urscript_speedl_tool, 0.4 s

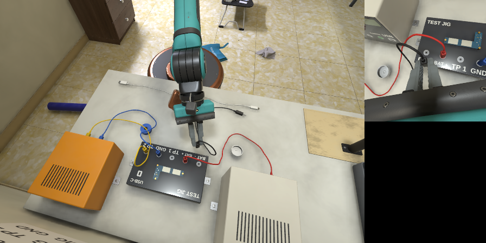R 42 500 214, 12 76 -63, -98 0 -19, 11. Camera 607, -1 87 49, 100 1 0

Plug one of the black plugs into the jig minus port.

speedl(in_tool([-0.007, 0.000, 0.016, 0.00, 0.00, 0.00]), a=5)
rq_move(255)
